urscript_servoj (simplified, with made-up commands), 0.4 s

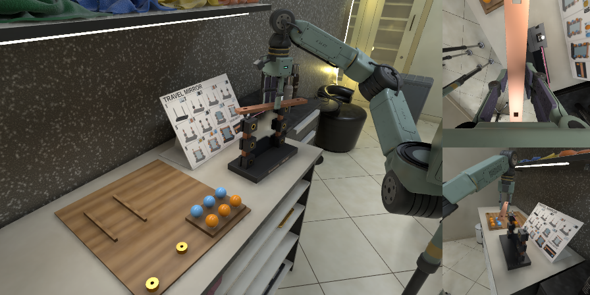R joints 65 116 -64 85 -60 115 -31, 671 -120 289, -3 5 -100, 90 -44 -5, 31. Torso joints 618. Base. Camera 295 705 625, 50 -71 -50, -81 -59 1
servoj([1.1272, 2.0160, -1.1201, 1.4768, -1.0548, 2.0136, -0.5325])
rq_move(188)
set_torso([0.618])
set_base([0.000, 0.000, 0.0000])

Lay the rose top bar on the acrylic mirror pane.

servoj([1.1215, 2.0246, -1.1907, 1.3302, -1.1564, 2.0115, -1.0016])
rq_move(215)
